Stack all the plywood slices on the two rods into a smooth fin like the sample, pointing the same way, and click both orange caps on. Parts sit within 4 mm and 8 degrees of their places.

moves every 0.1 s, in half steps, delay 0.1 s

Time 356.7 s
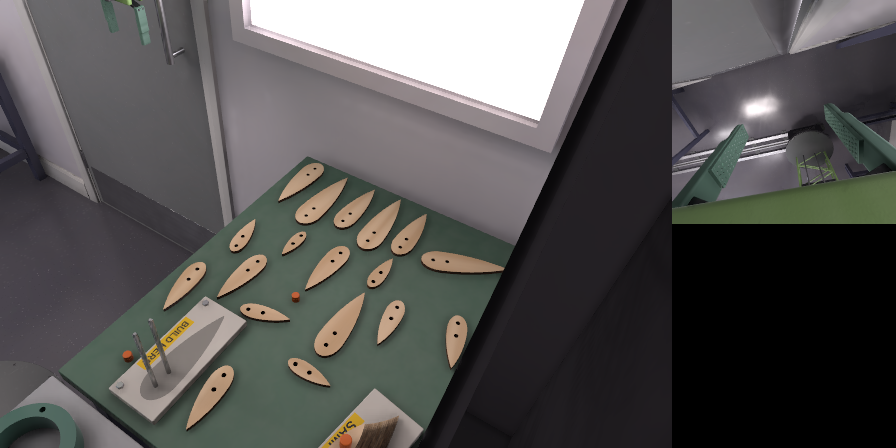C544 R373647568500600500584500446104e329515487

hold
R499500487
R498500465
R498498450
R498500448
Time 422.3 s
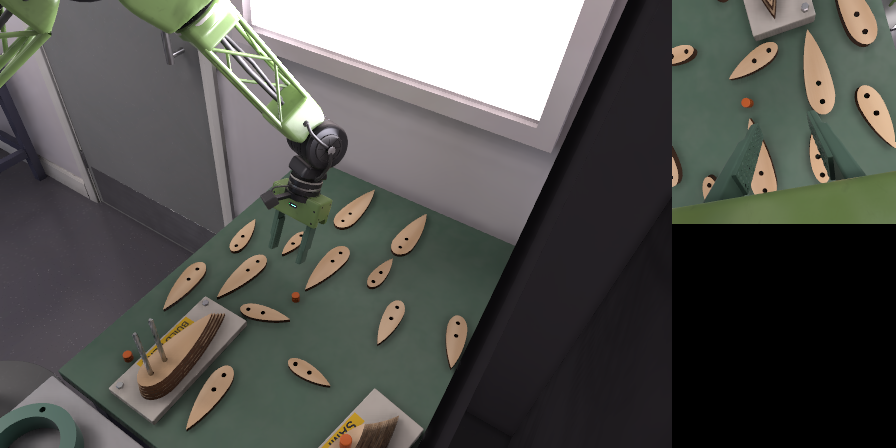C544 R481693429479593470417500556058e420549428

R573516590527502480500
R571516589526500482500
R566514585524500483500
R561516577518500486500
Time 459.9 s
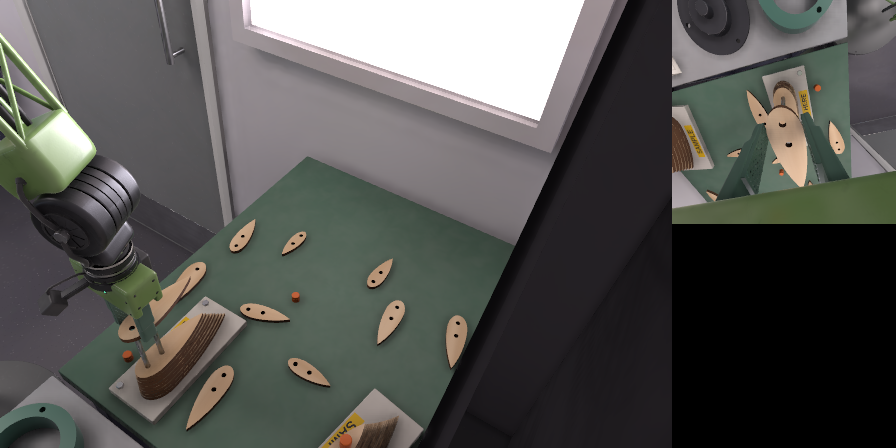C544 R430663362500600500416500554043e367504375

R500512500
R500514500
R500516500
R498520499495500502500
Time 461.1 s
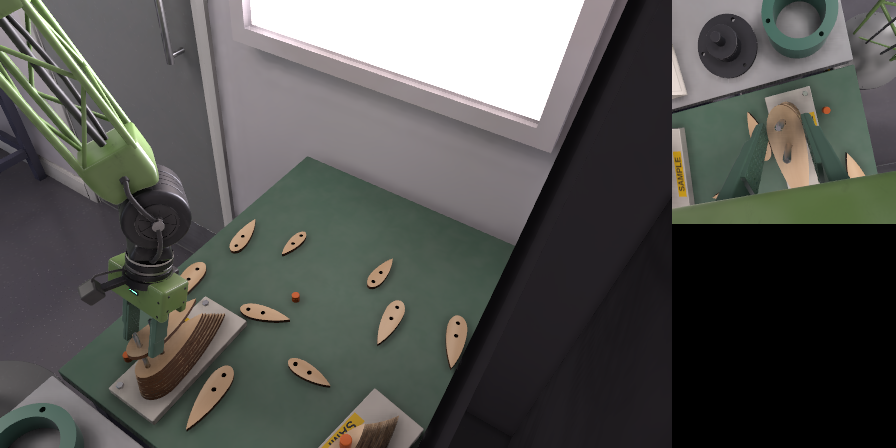C544 R429675361480593469416500555043e387515384

R499518497467500519500
R498520499467500519500
R498518499472498517500
R500524500491498507500
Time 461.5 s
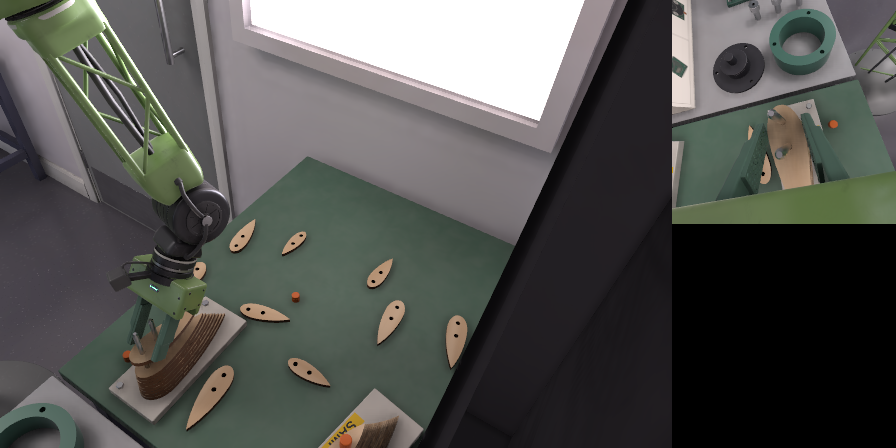C544 R429679360467579449416500555043e400524392

R500530500508500495500
R500528500512502492500
R500518500506500496500
R500510500
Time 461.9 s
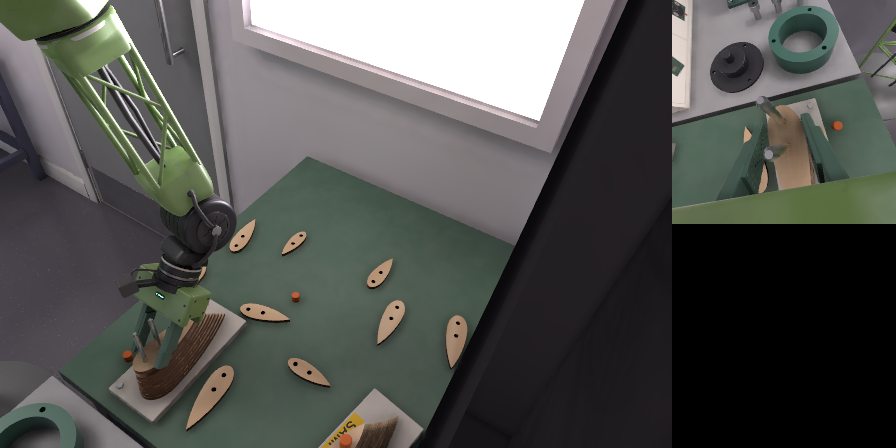C544 R429684360467579448416500555042e405528393

hold
hold
hold
R500500500500500500508
hold
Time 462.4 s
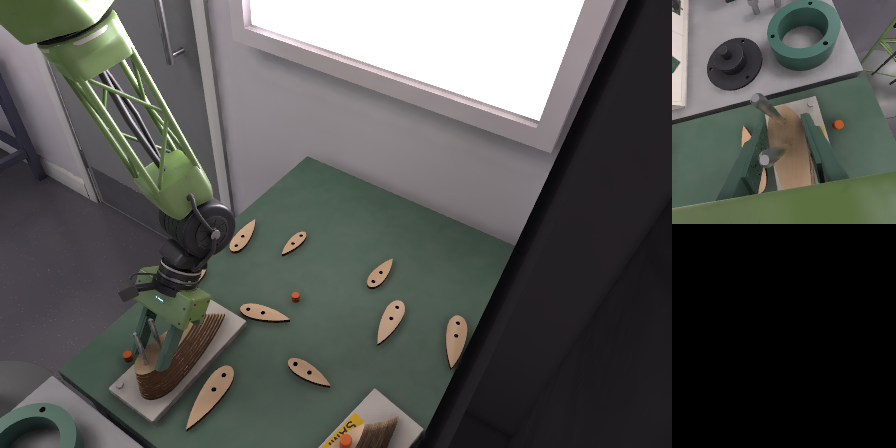C544 R429685360467579449416500554042e405529392

hold
hold
R503488508
R509468521500498500500
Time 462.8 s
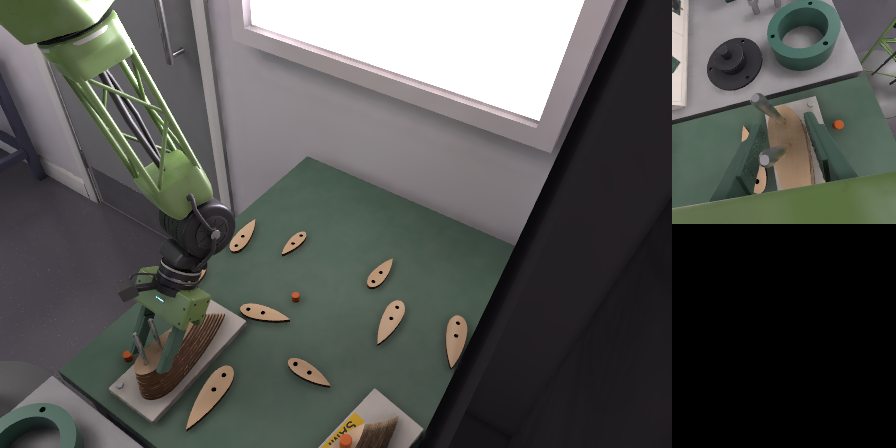C544 R429685360467579449416500554050e405529392

R513460544500494500500
R513468573500488500500
R510486598505484498500
R506508607515482493500
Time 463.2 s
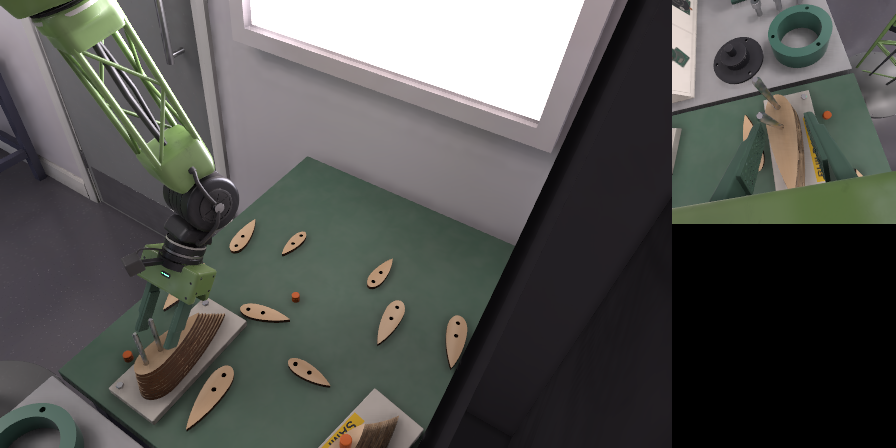C544 R431679370470579447414500550050e400525399

R504526602526486488500
R504534596532490484500
R502536589536496484500
R501538586538498485500
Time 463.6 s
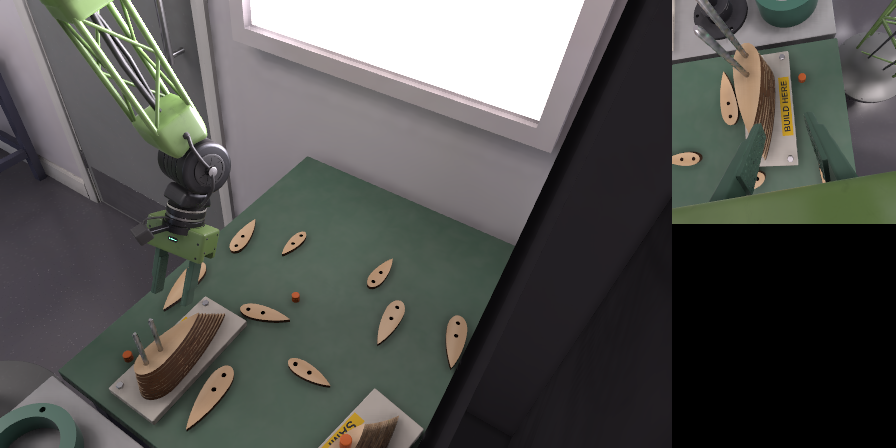C544 R433683391482589457409501541050e395522410

R503540582538500485500
R500544584538500485500
R499546581535500486500
R499544575531502486500
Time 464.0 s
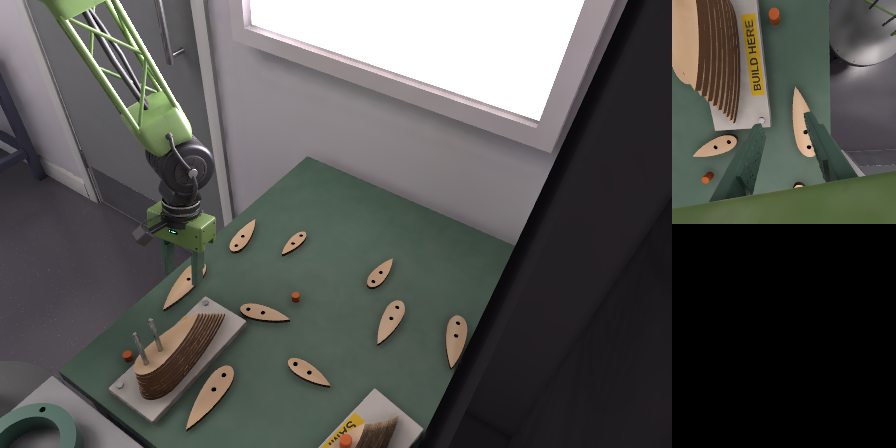C544 R433691410492598482408500540050e395522412

R501540560523502490500
R501534543515500493500
R501524526
R500510511
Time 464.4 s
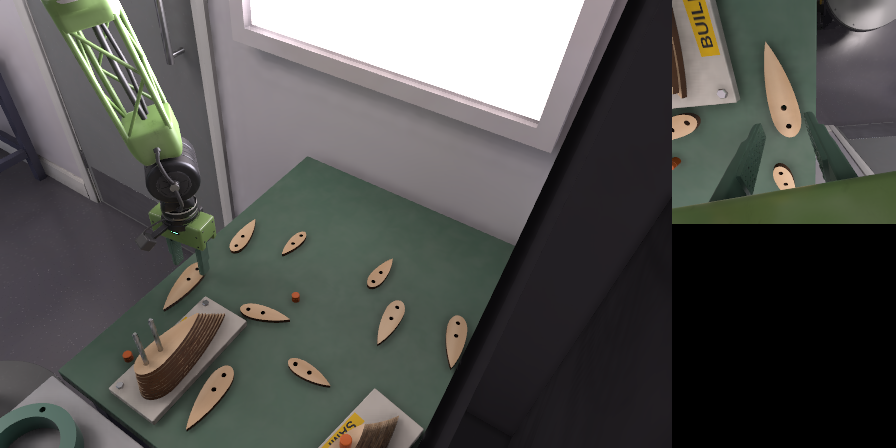C544 R433700423500600499408500540050e399526416

hold
hold
hold
R501512498
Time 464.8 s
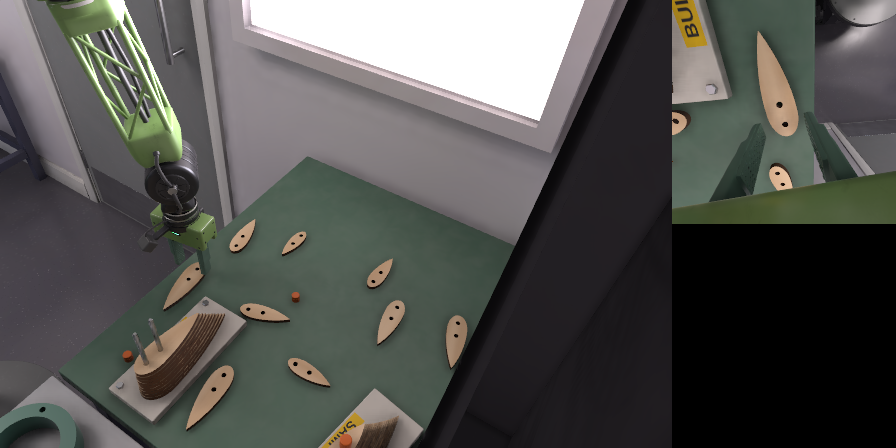C544 R433701424500600500408500540050e400527417

R501526498
R501528498
R500522500
R500514500
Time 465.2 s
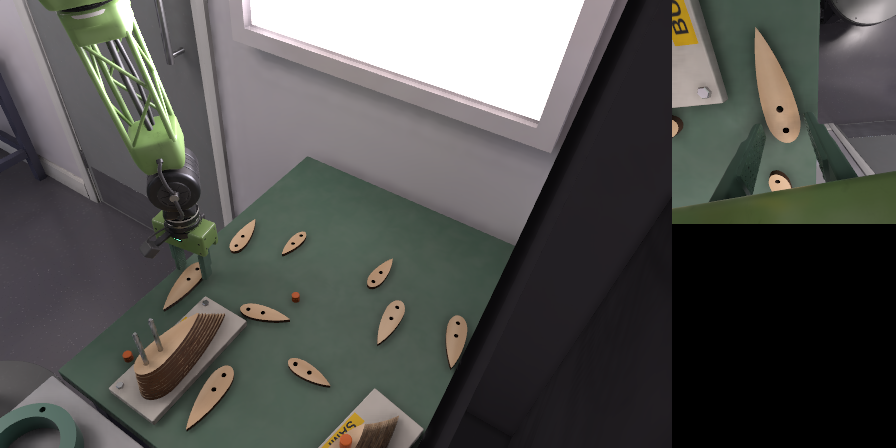C544 R433705424500600500408500540050e404530418

R500512500
hold
hold
hold
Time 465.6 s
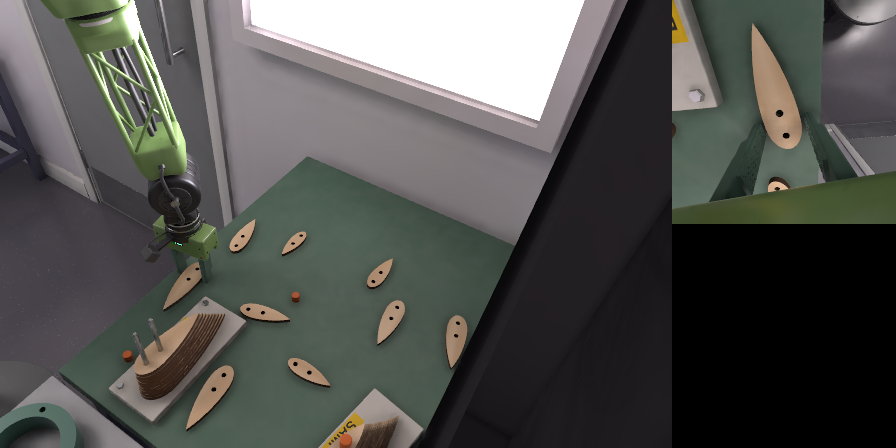C544 R433707424500600500408500540050e406532418

R500500500500500500489
hold
hold
R500500500500500500497
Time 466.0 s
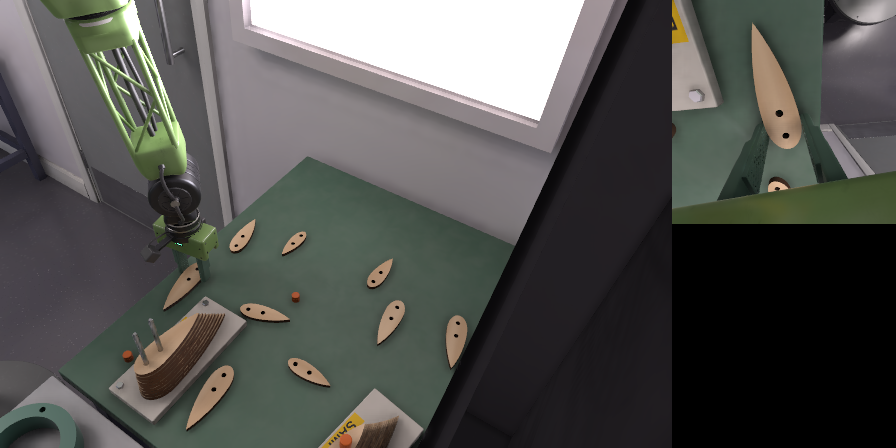C544 R433707424500600500408500540041e406532418

hold
hold
R500496500500498500500
R496478499500490500500
R490458494500476500500
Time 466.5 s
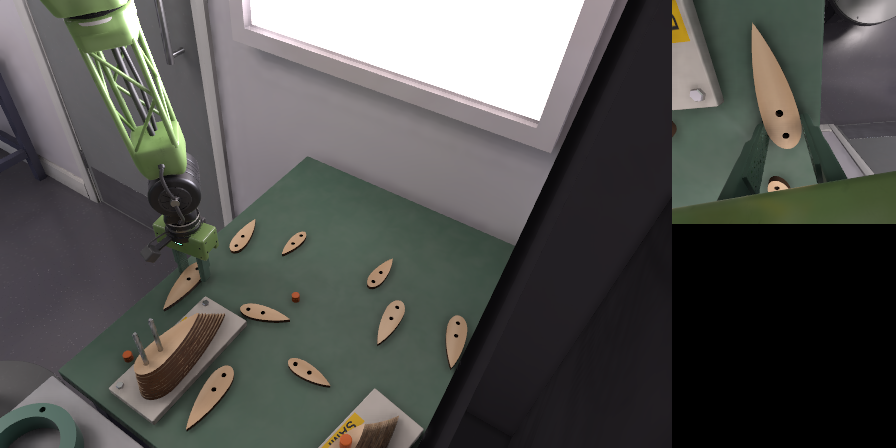C544 R433707424500600500408500539041e405532418

R479444483500460500500
R470442473500446500500
R464446465500440500500
R467452464500438500500
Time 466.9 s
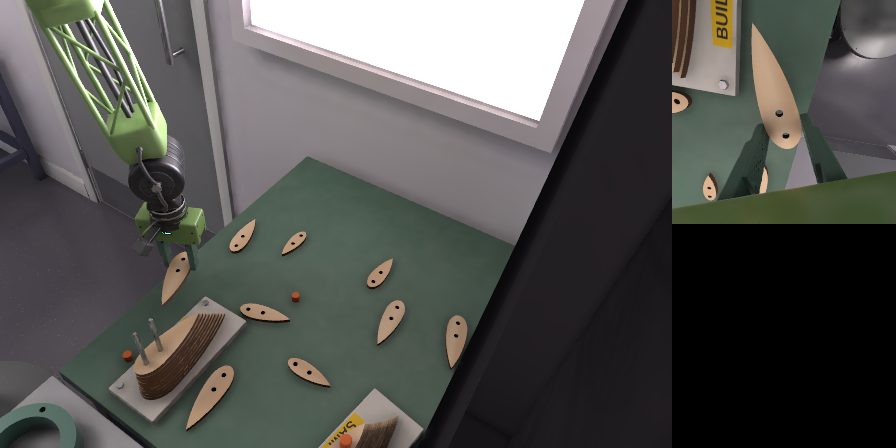C544 R428695420500600500400500507041e395523414

R469458463499436502500
R472462461499436502500
R473464458500436500500
R475466458500436500500
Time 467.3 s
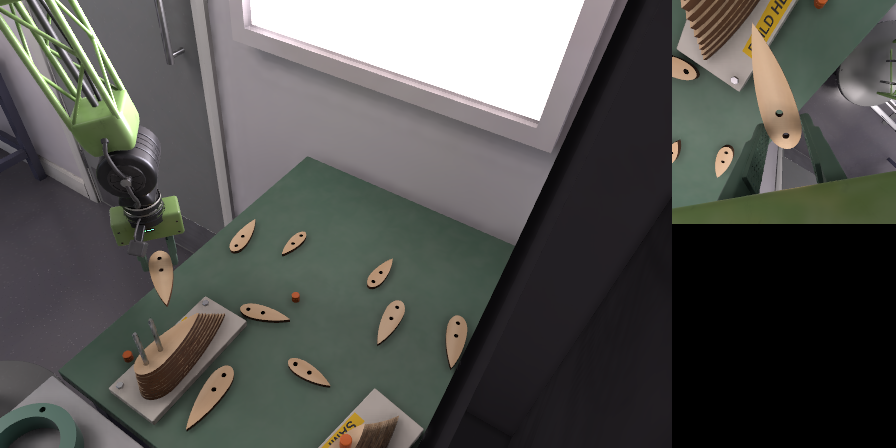C544 R421686412500600500408500461041e385514407

R480466458500436500500
R484468458499436502500
R487468456499436502500
R489470455500436500500
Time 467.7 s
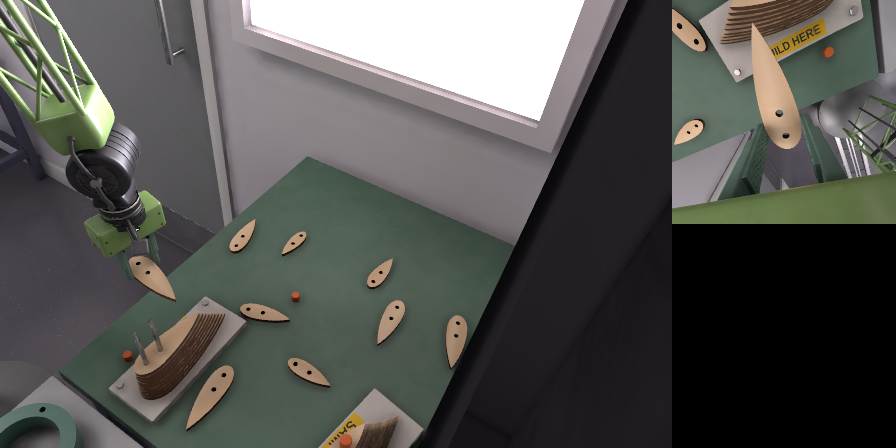C544 R417679402500600500437500423041e376508400

R492470454500438500500
R494470453498438499500
R501472453498436499500
R502472449500436500500
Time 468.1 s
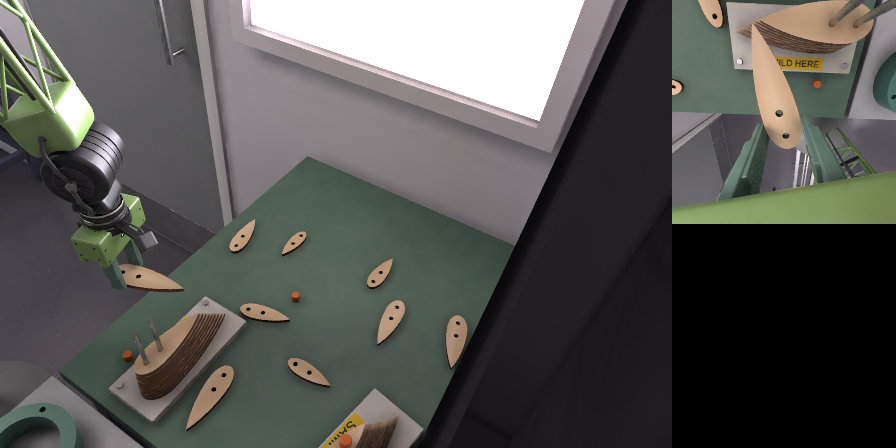C544 R416672393501600500479500402041e369504393

R507474449499436502500
R511474449497436501500
R518476447498436499500
R523476447500436500500
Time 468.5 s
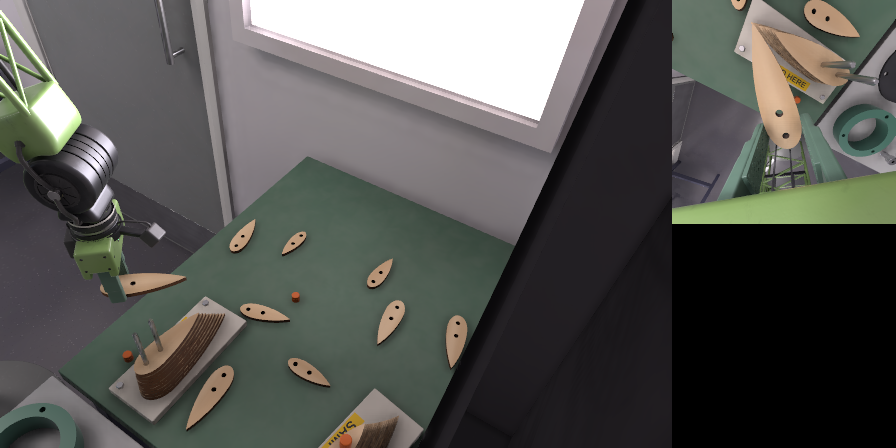C544 R417667382500600500526500404041e363502387

R528478444500436500500
R535480443500438500500
R540486445500442500500
R540494451498450499500
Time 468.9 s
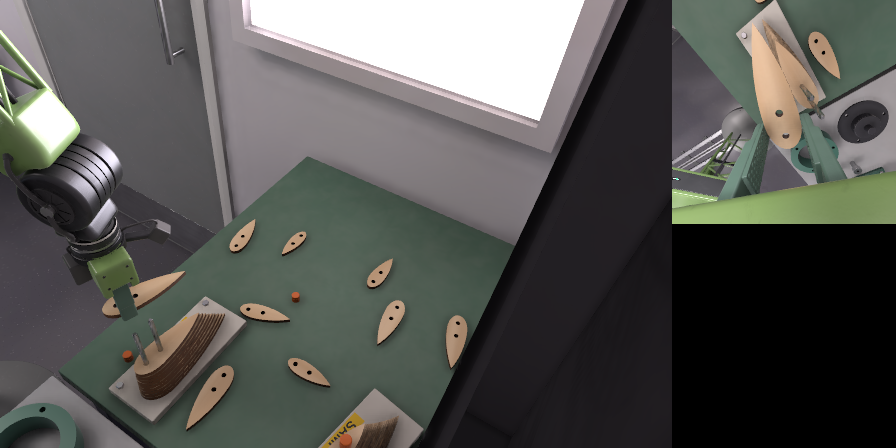C544 R424662370500600501567500426041e362501380

R533504463498462499500
R525510475500472500500
R513510488500486500500
R506504496498496499500
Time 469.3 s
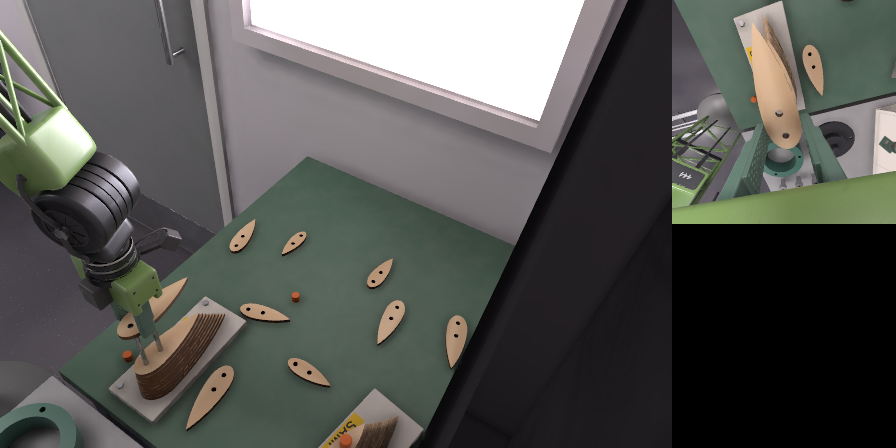C544 R430663362500600500584500446041e366504376

hold
hold
R498504499
R498508499
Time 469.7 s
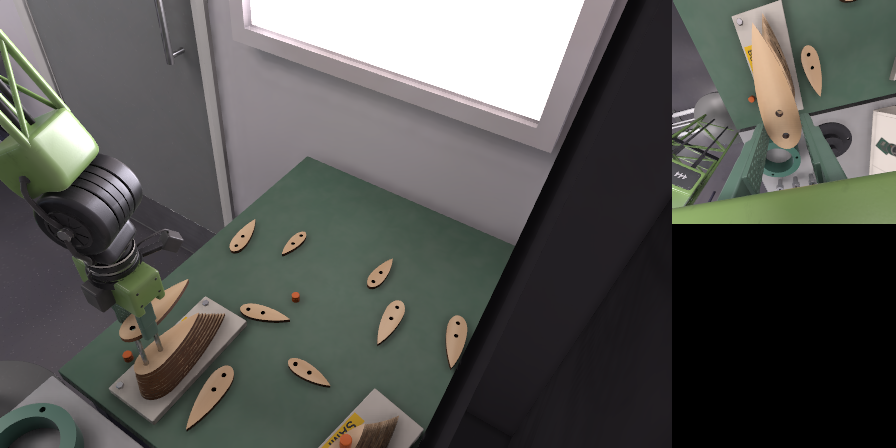C544 R431663362500600500584500446041e367504376

R500512500
R502514501
R500516500
R500520500
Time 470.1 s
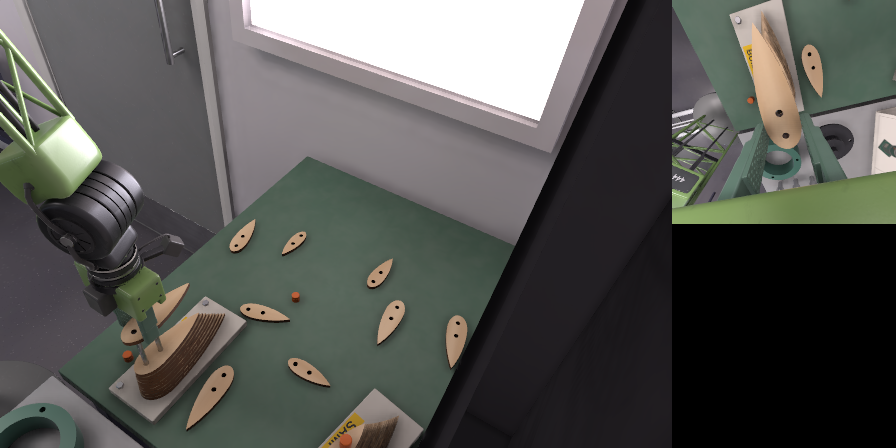C544 R431666362500600500584500446041e369505375

R500530500
R500544500
R500560500
R500568500
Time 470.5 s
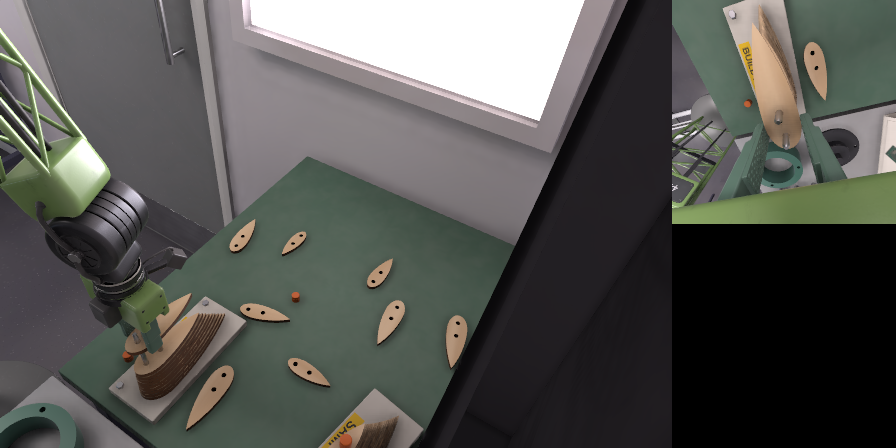C544 R430674362500600500584500446041e375508374

R500556500
R500536500
R500520500
R500514500
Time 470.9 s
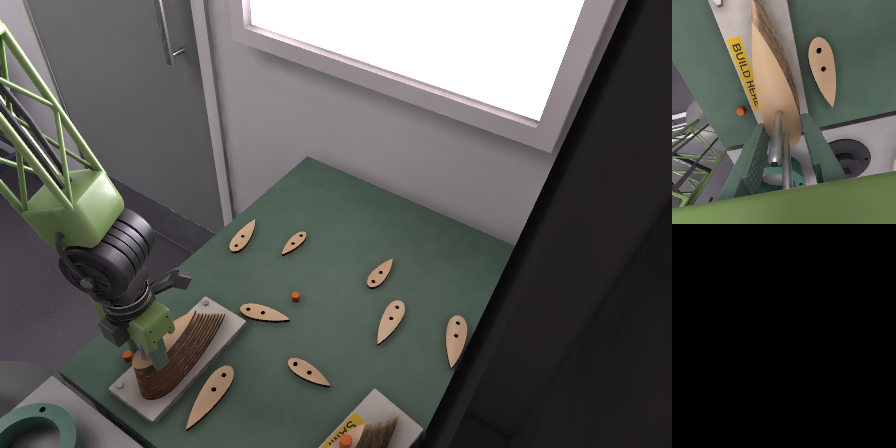C544 R430684362500600500584500446041e385515372

hold
hold
hold
R500500500500498500508
hold
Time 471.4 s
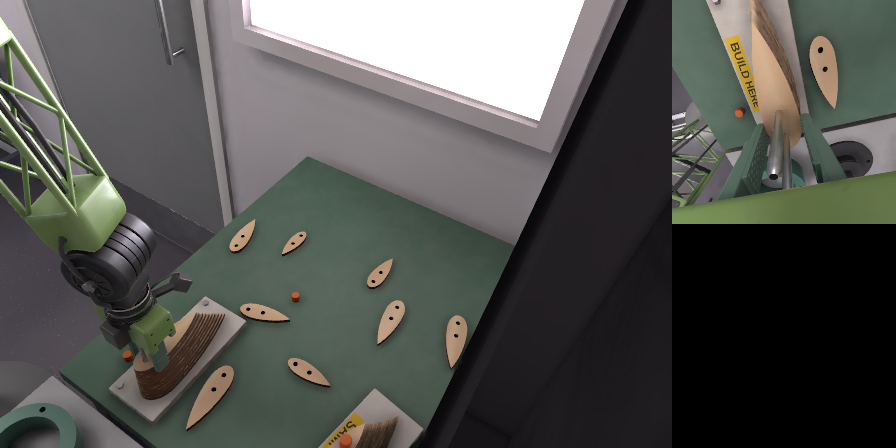C544 R430685362500600500584500446041e386516372

hold
hold
R502488505
R503468514
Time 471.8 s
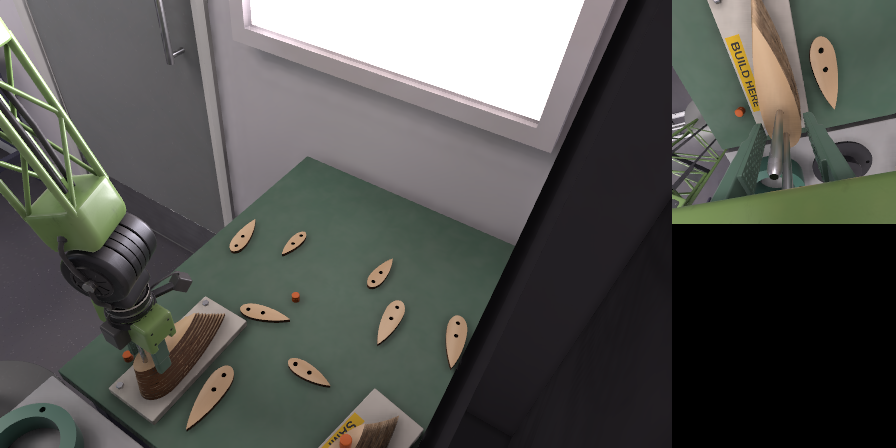C544 R430685362500600500585500447049e386516372

R511450532
R522440555
R536434567
R552430560500498500500
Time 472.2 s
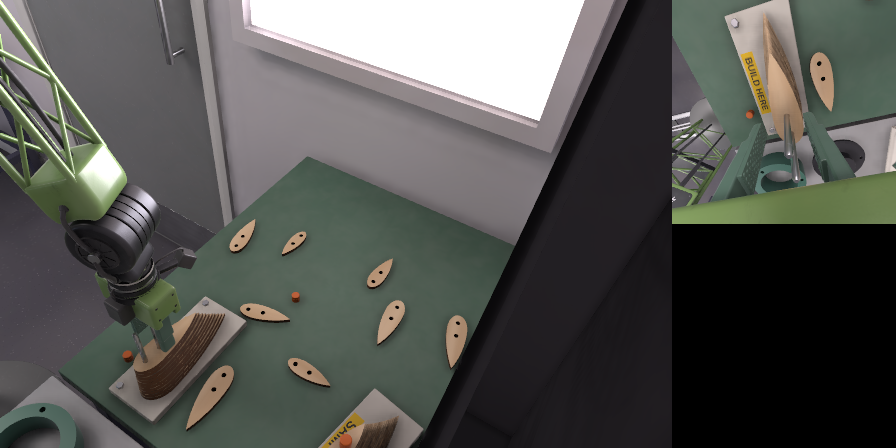C544 R433676369500600499585500447049e379511378

R566454529502494501500
R576494491502494501500
R571538461502494501500
R550572453500492500500
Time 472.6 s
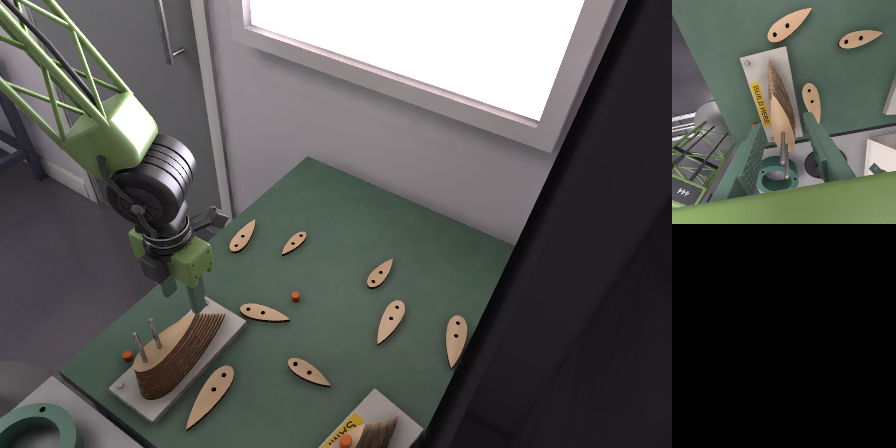C544 R446667376500600500586500449049e379510383

R532590456501492498500
R519600467501492498500
R511594476499494497500
R507582488498494499500
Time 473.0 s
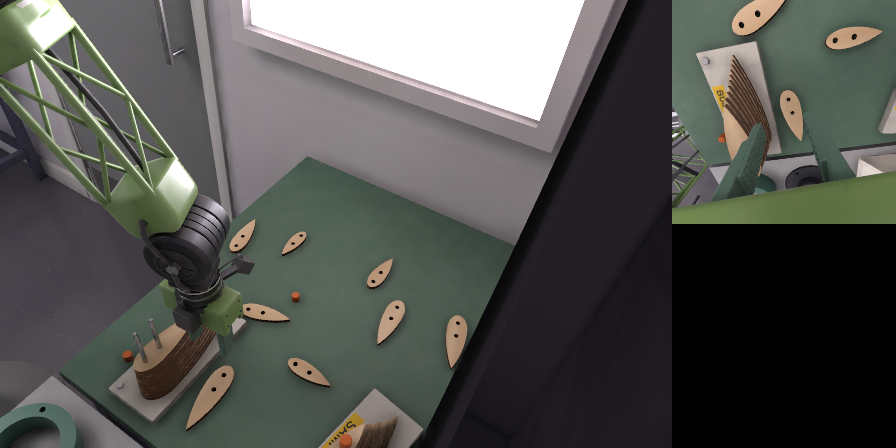C544 R454684367500600500589501454049e396522376

R502564494
R501550496500498500500
R501530498
R501512498
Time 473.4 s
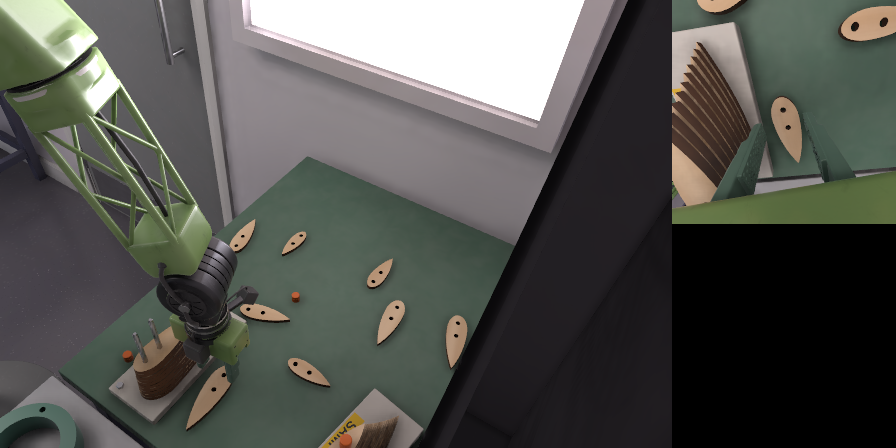C544 R455699365500600500590500457049e407531373

R500502500
hold
hold
R500500500500500500496
hold
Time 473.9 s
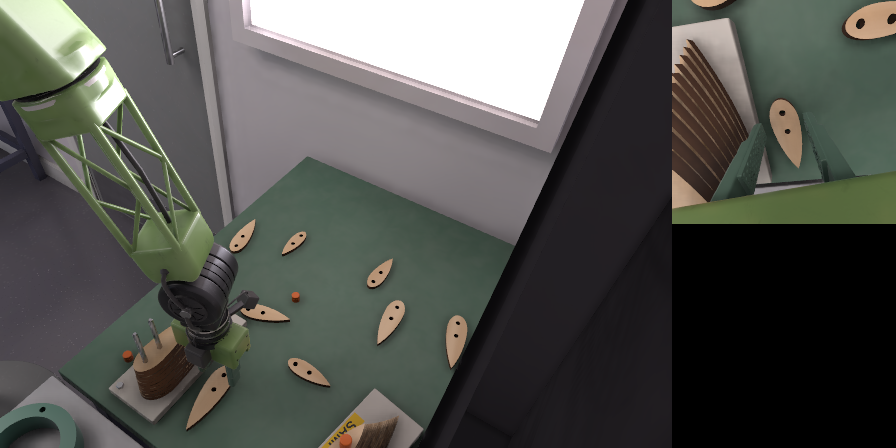C544 R455701365500600500590500457049e408533373

hold
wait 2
R500504500
hold
R500504500
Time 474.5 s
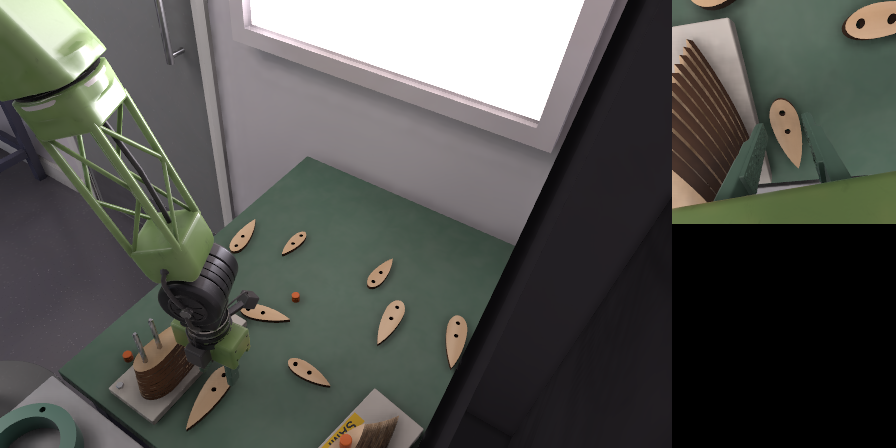C544 R455701365500600500590500457045e408533373

hold
hold
hold
R500502500
R500506500
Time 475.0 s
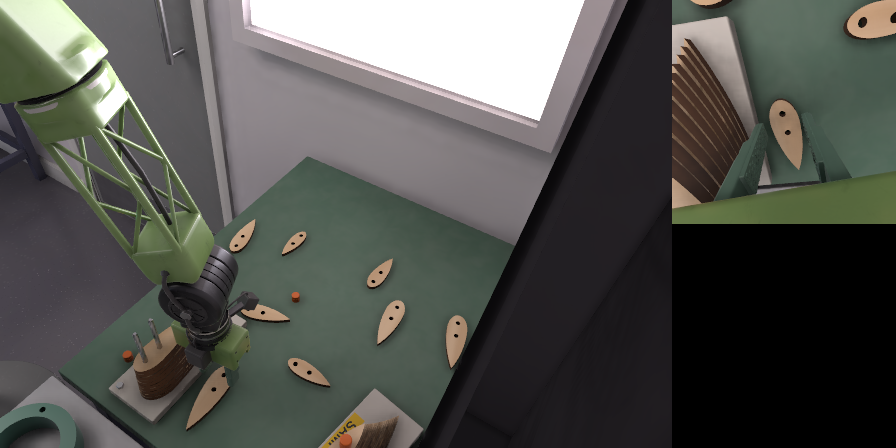C544 R455702365500600500590500457045e408533373

R500510500
R499512502
R499512502
R500512500
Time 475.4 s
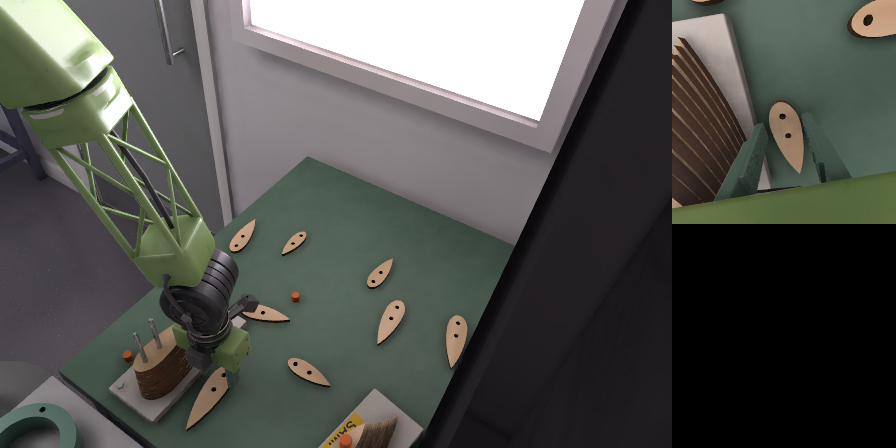C544 R455704365500600500590500457045e410534372

R500512500
R500512500
R500512500
R500510500
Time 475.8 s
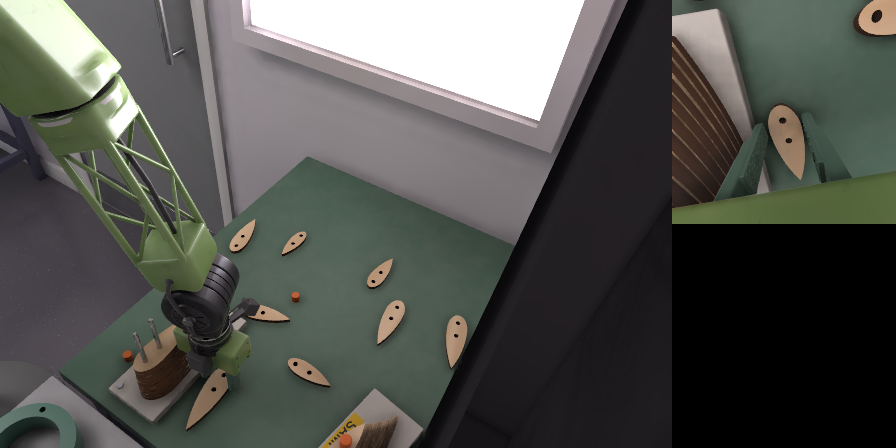C544 R455706365500600500590500457045e411536372

R500506500
hold
hold
R500500500500500500493
hold
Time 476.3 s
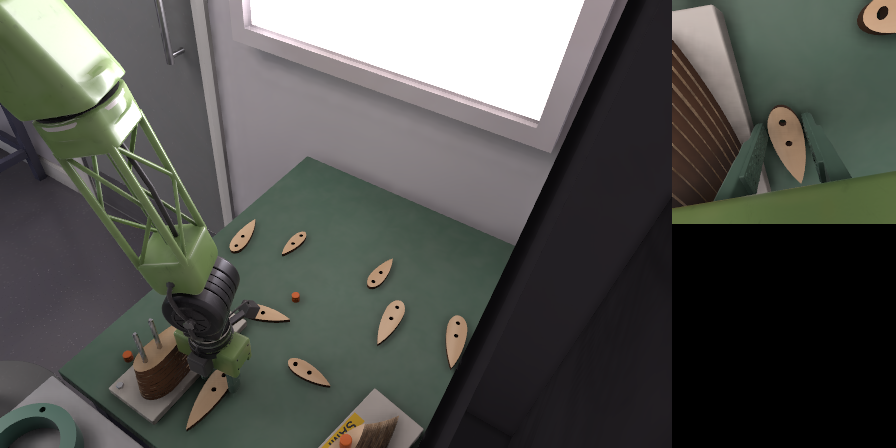C544 R455707365500600500590500457045e412537372

hold
R500500500500500500497
hold
hold
R500492500
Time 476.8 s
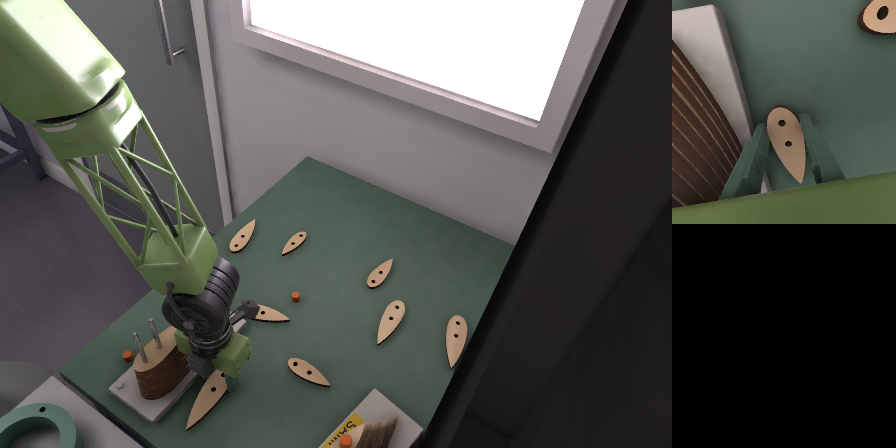C544 R455707365500600500590500457039e412537372

R500470500
R500444500
R498420499
R498404499500502500500
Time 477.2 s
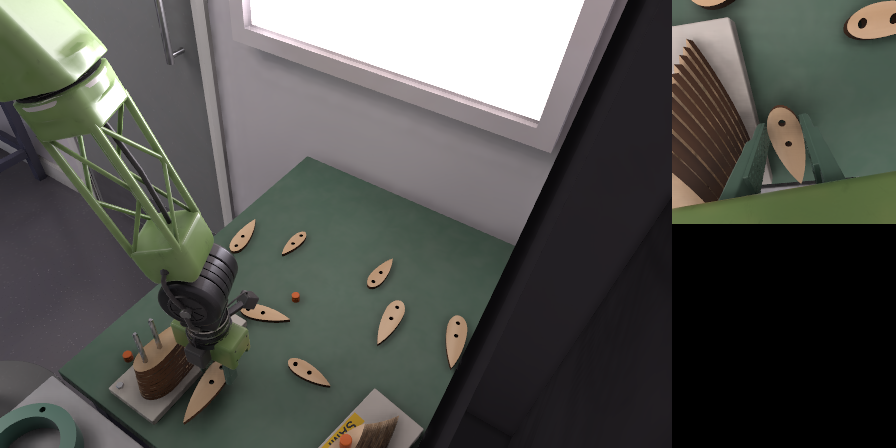C544 R455699365500600500590500457039e408533373

R494396500500508500500
R494402500500520500500
R494416500500540500500
R494430498500556500500
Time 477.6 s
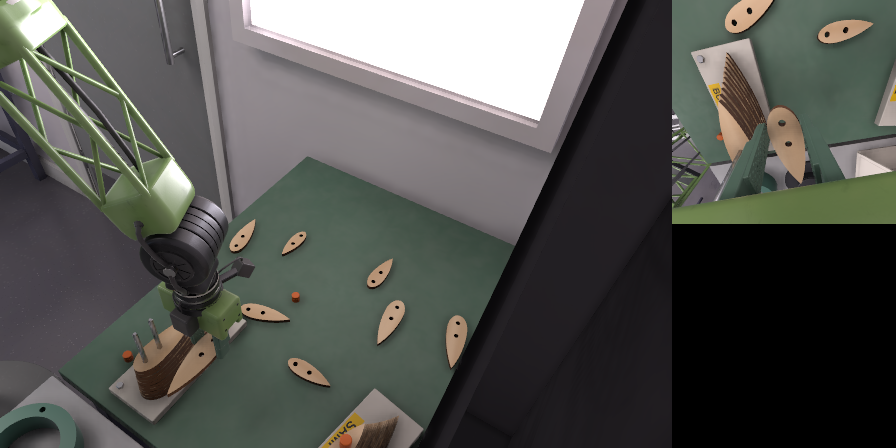C544 R454678365500600500585500448039e393520375

R494438498500564500500
R495442496500564500500
R493448497500564500500
R491452496502564501500
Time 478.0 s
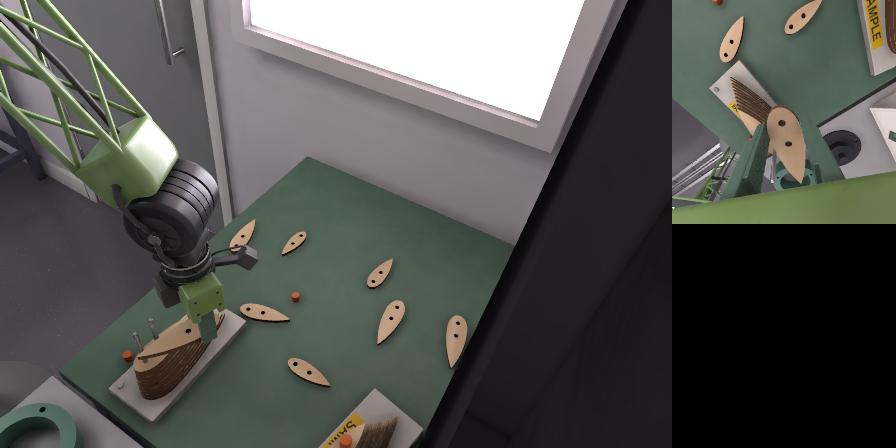C544 R453664364500600500552499415039e382512377

R491454496502564501500
R491454496500564500500
R488454498500564500500
R486456497500564500500
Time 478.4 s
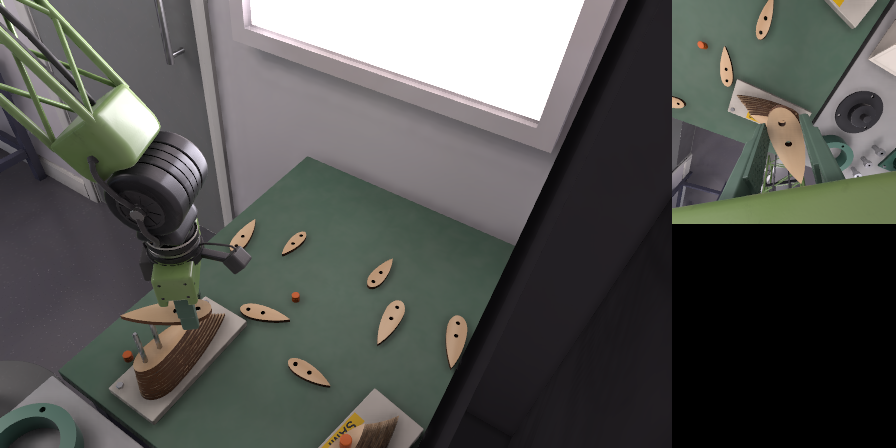C544 R451654364500600500507500400039e374507377

R484458496500564500500
R484460496500564500500
R480460497500564500500
R477462498501564503500
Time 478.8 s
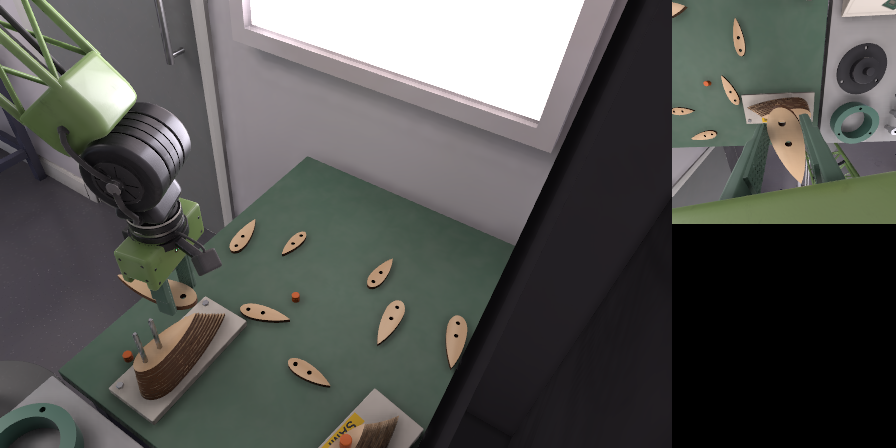C544 R447645363501600500460500408039e365503378

R473464498501564503500
R469470497500564500500
R463482496500564500500
R460498498500564500500
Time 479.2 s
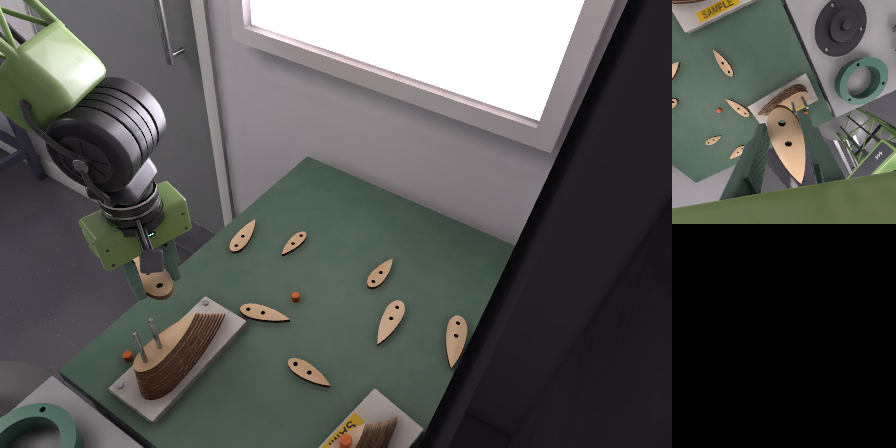C544 R441638362500600500422500438039e357499379

R465518497500564500500
R468532499500564500500
R477544500500564500500
R483548500500564500500
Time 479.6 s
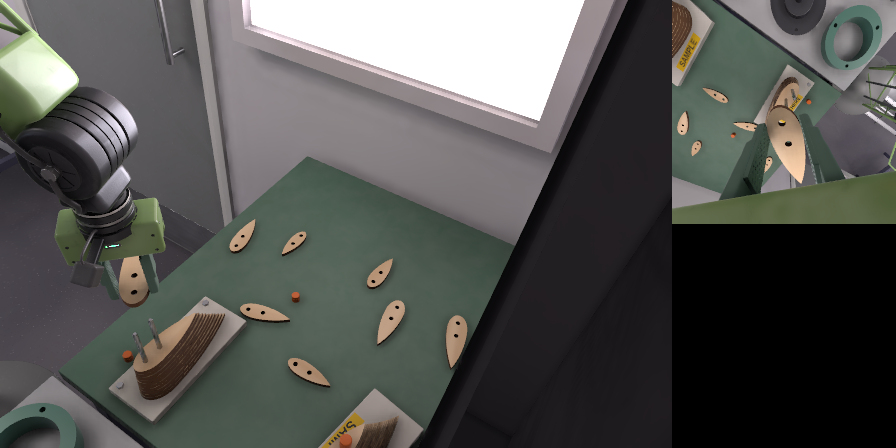C544 R434643362500600500402500481039e353498379

R485552501500564500500
R487554499500564500500
R493556502500560500500
R493552502500552500500
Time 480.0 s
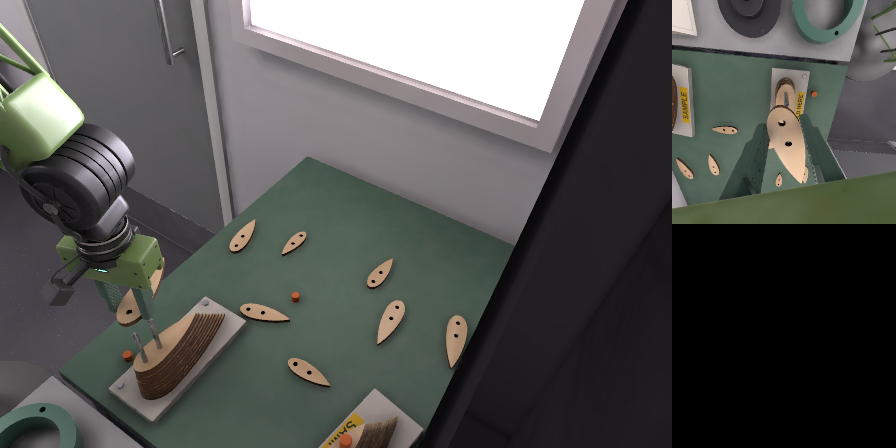C544 R431654362500600500404500528039e359500377

R496546500500542500500
R497534501500530500500
R500518500500514500500
hold
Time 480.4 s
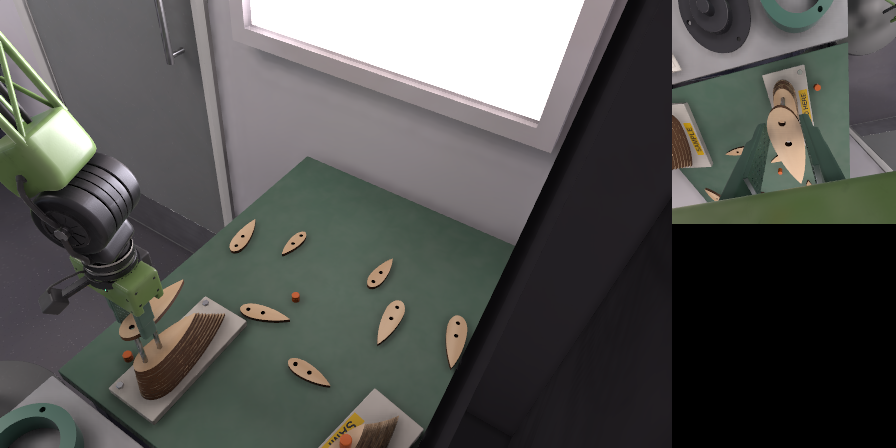C544 R430663362500600500416500554039e366504376

R500500500
R500500500500500500500
hold
R500504500500502500500
R499508502
R500512500
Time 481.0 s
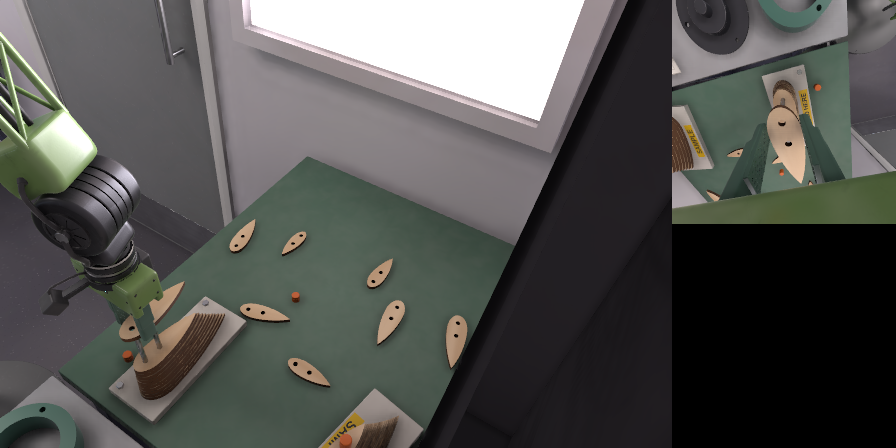C544 R430664362500600500416500554039e367504376

R500514500
R500518500
R500524500
R500534500
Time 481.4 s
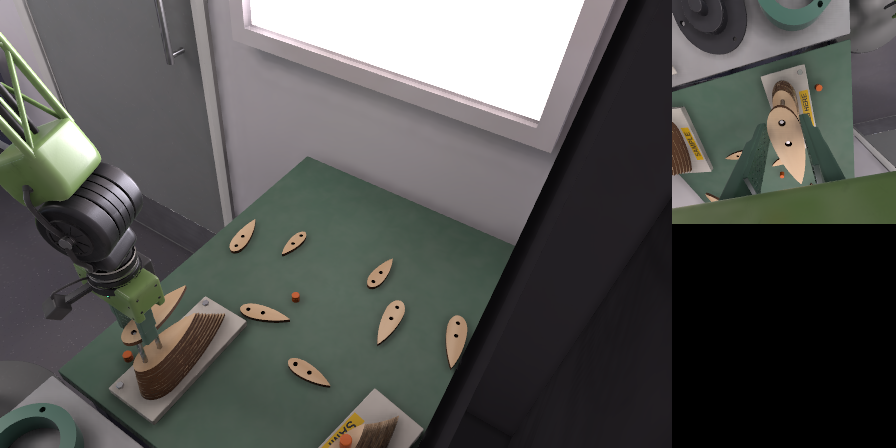C544 R430667362500600500416500555039e370506375

R500544500
R500556500
R500560500
R500546500
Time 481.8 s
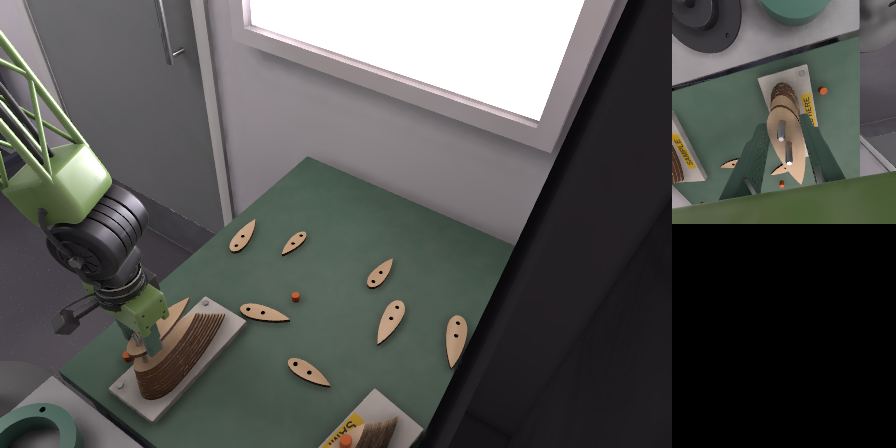C544 R430676362500600500416500555039e378510373

R499526502
R499512502
R500508500
hold
